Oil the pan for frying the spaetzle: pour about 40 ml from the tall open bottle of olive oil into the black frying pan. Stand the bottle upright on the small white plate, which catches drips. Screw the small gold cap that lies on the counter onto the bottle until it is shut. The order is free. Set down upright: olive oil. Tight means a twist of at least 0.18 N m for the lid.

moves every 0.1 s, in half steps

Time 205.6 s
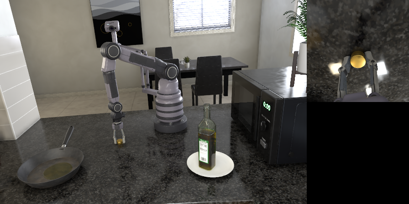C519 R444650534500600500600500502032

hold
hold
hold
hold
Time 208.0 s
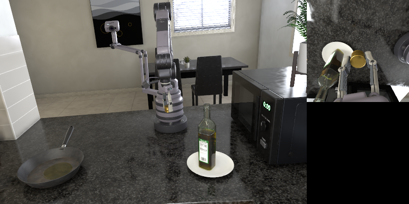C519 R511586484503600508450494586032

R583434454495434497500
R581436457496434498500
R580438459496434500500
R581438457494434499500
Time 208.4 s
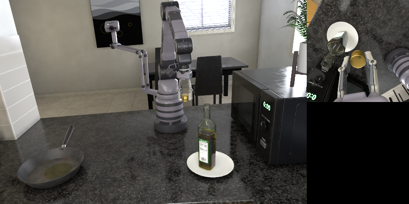C519 R529572474500600505414497551032

R580438459494436499500
R576442463494440499500
R560454473495454497500
R542470483496468498500
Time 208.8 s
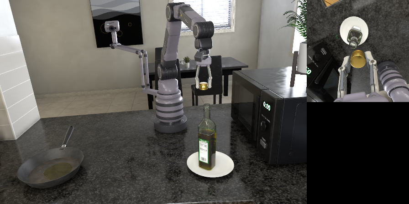C519 R544560466500600501401499510032

R520484490498484499500
hold
R500500500
hold
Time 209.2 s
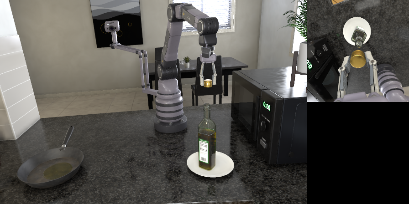C519 R547558465500600500400500503032

R500502500
R498512499
R498524499
R498542499
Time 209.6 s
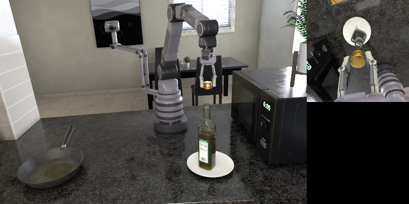C519 R547560464500600500400500503032

R498554499
R496554498
R496550498
R498538499
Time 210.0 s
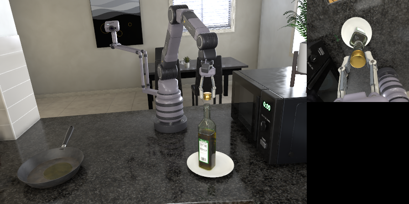C519 R546570464500600500400500503032

R500526500
R500514500
hold
hold
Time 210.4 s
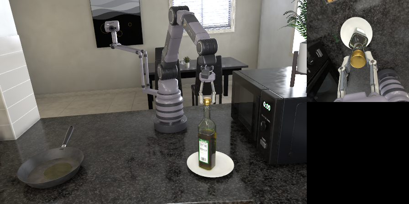C519 R546575464500600500400500503032

hold
R500502500
R499504502
R499504502
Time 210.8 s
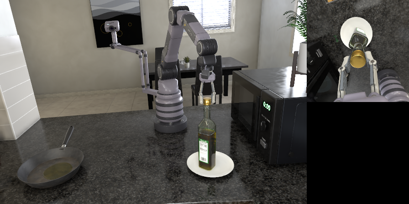C519 R546576464500600500400500503032

R499504502
R500506500
R500508500
R500510500
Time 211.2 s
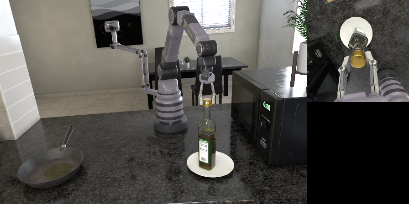C519 R546577464500600500400500503032

R500512500
R500512500
R500512500
R500512500
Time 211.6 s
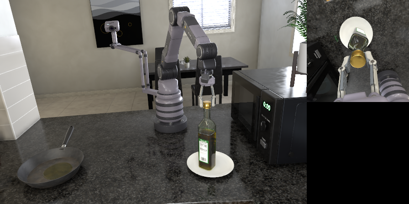C519 R546580465500600500400500503032

R500510500
R500500500
hold
hold
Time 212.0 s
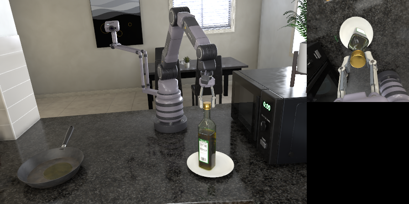C519 R546580464500600500400500503032

hold
hold
hold
hold
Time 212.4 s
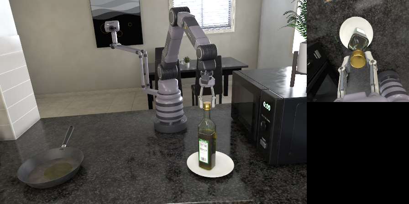C519 R546580464500600500400500503032

R500504500500514500500
R500510500500536500500
R500514500500562500500
R500516500500584500500
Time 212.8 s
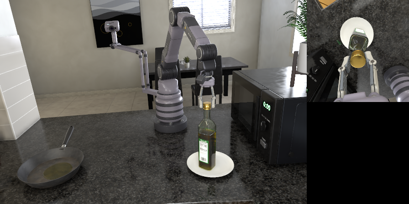C519 R546580464500600500404500528032

R502518501500594500500
R502518501501598498500
R499518502501600498500
R499518502501598498500
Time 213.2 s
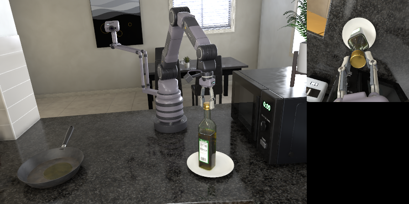C519 R546580464500600499446501584032

R501518503501598498500
R502518501503598499500
R500518500503598499500
R499518502501598498500
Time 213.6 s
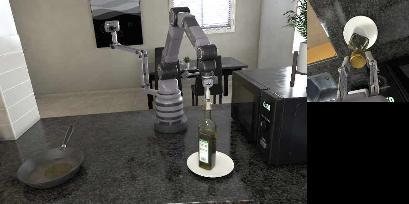C519 R546581464500600500516500599032

R499518502501598498500
R499518502503600499500
R500518500503600499500
R500518500503600499500
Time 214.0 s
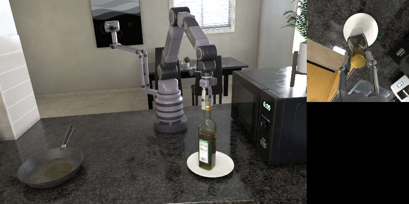C519 R546581464500600499578500563032

R501518503503598499500
R501518503503598499500
R499518502501598498500
R499518502501598498500
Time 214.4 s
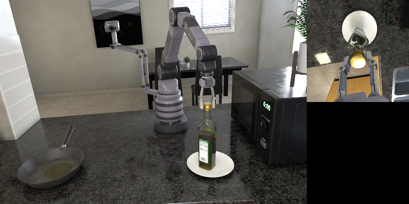C519 R546581464500600499600500495032

R500518500503600499500
R500518500503598499500
R499518502501586498500
R499518502501572498500
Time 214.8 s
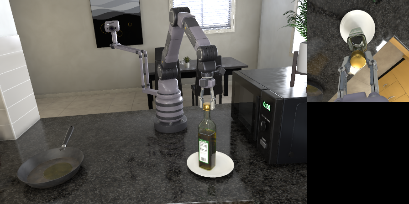C519 R546581464500600499574500432032

R499518502503564499500
R500518500503562499500
R500518500500560500500
R499518502500560500500
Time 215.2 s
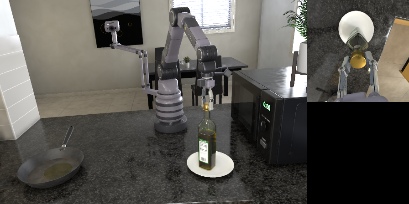C519 R546581464500600500541500409032

R499518502501562498500
R499518502501562498500
R499518502503550499500
R498518504502532501500
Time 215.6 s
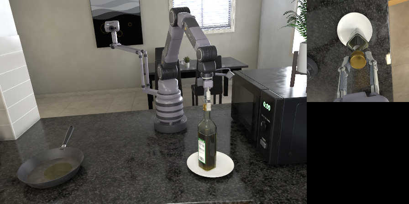C519 R546582464500600499495499400032

R500518504502524501500
R501516503503522499500
R501518503503522499500
R500500500500496500500
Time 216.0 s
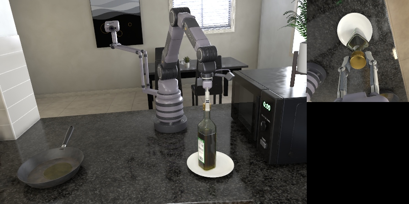C519 R546582464500600499479499402032

hold
hold
hold
hold
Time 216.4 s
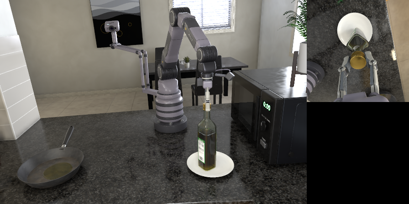C519 R546582464500600499485499401031

R500500500500500500540
R500500500500500500540
R500498500500500500540
R500498500500500500540
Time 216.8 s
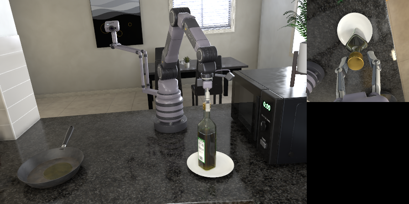C519 R546582464500600499485499401046

R500496500500500500540
R500494500500500500538
hold
hold
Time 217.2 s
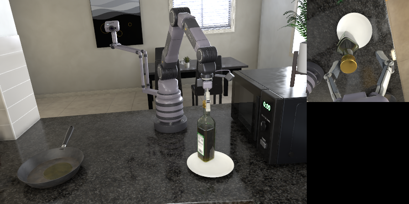C519 R546582464500600499485499401074

hold
hold
hold
hold
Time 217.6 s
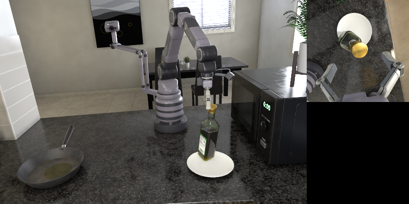C519 R546582464500600499485499401092

R500500500
R500486500
R501470503
R497448510
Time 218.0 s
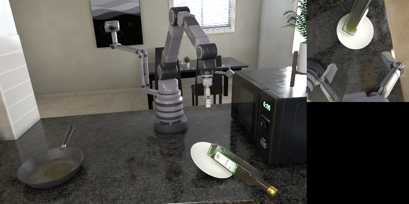C519 R546578464500600499485499401092

R495432520
R491434538
R485448553
R486464547
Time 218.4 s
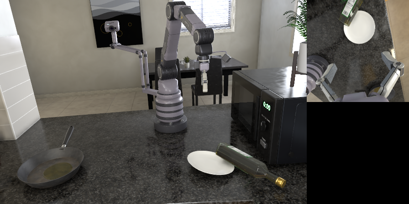C519 R545566470500600499485499401092

R490476533
R497488516
hold
R500500500
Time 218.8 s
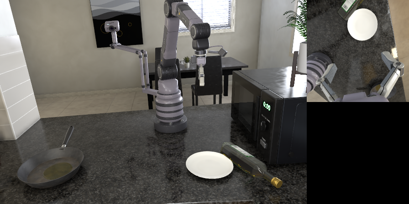C519 R543562476500600499485499401092

hold
hold
R509514491502506496460
R518530477505514489460
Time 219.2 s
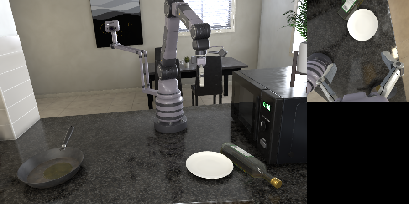C519 R544563476501600500483500401091

R528550465511524483460
R538566454514530476460
R544578446516536472462
R549584441517540470500
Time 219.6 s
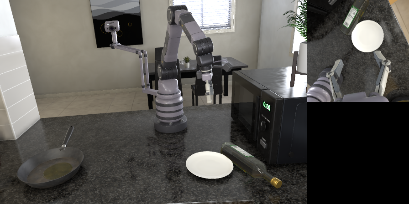C519 R552577466518598507463514408063

R551586440517540470500
R549588440516540472500
R549588441516538472500
R551588440514538471500
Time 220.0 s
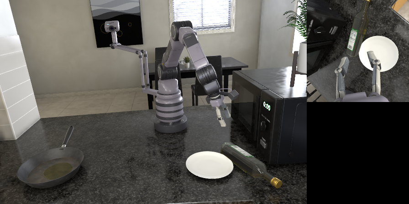C519 R563596453541590511443535426043

R551588440515540469500
R549588441518542469500
R547588440516546468500
R547586440516548468500
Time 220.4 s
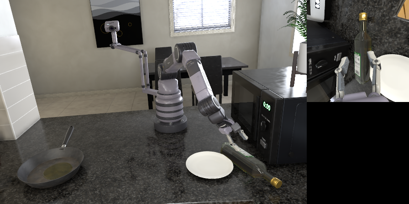C519 R573615440563577504433557451043

R548584448515542469500
R546578456511534477500
R540556473507522486500
R532534489502510492500
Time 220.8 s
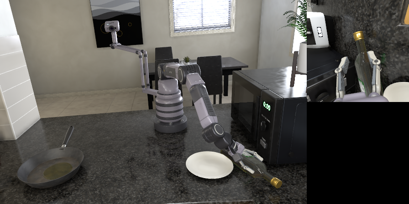C519 R583631431575566493435572474043

R518516495
R505506498
hold
hold
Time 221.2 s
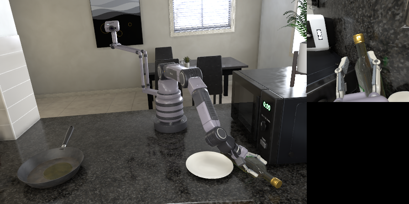C519 R585634430576565492436572475043

R504508500
R511518501
R517526502502498501500
R520528501
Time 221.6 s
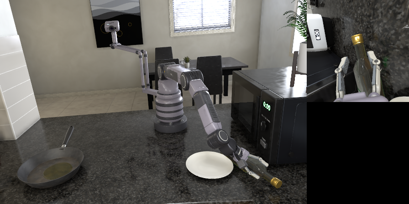C519 R587637431576565493436572475043

R521524499
R518520500499500502500
R516516499
R514512498
